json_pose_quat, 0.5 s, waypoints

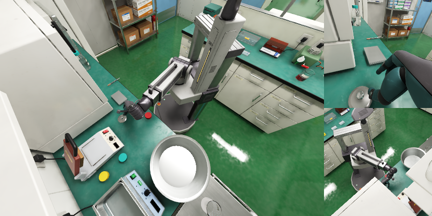R 551 202 925, 53 -10 -84, -19 -98 0, 20, tips 15 21 122, 15 74 123, 7 36 87, -9 31 78, -19 32 71. Camera 408 649 1646, -15 -46 -87, -95 30 0
{"arm": {"position": [0.551, 0.202, 0.925], "rotation": [0.027, 0.956, -0.090, 0.279], "gripper": 0.020, "thumb": [0.015, 0.021, 0.122], "index": [0.015, 0.074, 0.123], "middle": [0.007, 0.036, 0.087], "ring": [-0.009, 0.031, 0.078], "little": [-0.019, 0.032, 0.071]}}

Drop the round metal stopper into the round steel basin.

{"arm": {"position": [0.587, 0.224, 0.875], "rotation": [0.026, 0.956, -0.089, 0.280], "gripper": 0.019, "index": [0.015, 0.075, 0.123], "ring": [-0.009, 0.032, 0.077], "little": [-0.018, 0.032, 0.071]}}
